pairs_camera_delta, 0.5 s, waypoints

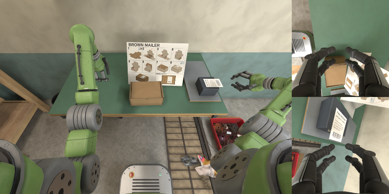R 557 -101 723, -32 -21 92, -27 -92 -30, 26, tips 18 -21 147, 18 21 147, -18 21 147, -18 -21 147. L -238 -122 668, 0 43 90, -4 -90 43, 25, tips 19 21 147, 18 -20 146, -18 -20 146, -18 20 146. Base. Head 0 54. Camera 693, 0 -58 -81

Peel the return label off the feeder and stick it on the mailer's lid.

R: position x=-7 y=+24 z=+62 rotation rx=+10.7 ry=-4.5 rz=+2.3 grip=-1 index index_x=+0 index_y=+0 index_z=+0 middle middle_x=+0 middle_y=-1 middle_z=+0 ring ring_x=+0 ring_y=+0 ring_z=+0 | L: position x=+0 y=+0 z=+0 grip=+1 thumb thumb_x=+0 thumb_y=+0 thumb_z=+0 index index_x=+0 index_y=+0 index_z=+0 middle middle_x=+0 middle_y=+0 middle_z=+0 ring ring_x=+0 ring_y=+0 ring_z=+0 | base forward=+0 left=+0 turn_left=+0.0
